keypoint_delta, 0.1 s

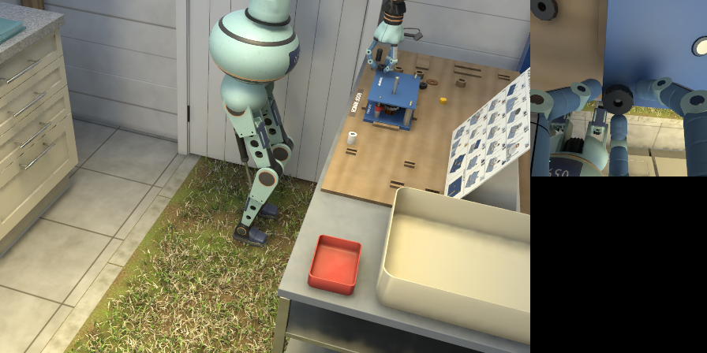R 448 802 1746, -1 100 1, -64 0 -77, 37, tips 0 -27 147, 22 13 146, -23 13 146. Base. Camera 1755, 5 59 80, 100 -8 0

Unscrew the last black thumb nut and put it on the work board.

R501500500518500482479499518t500500500i500500500m500499500 B500500500
